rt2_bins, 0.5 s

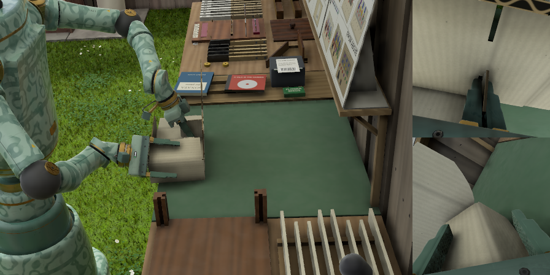R 528 -147 876, 99 1 -16, -11 -67 -73, 79. L 553 90 818, 43 1 -90, -3 100 0, 2. Base. Camera 731 -1510 1759, -7 86 -51, 100 4 -7

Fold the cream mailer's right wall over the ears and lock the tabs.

0 128 132 118 94 153 129 133 128 128 128 128 128 128 255 128 128 128
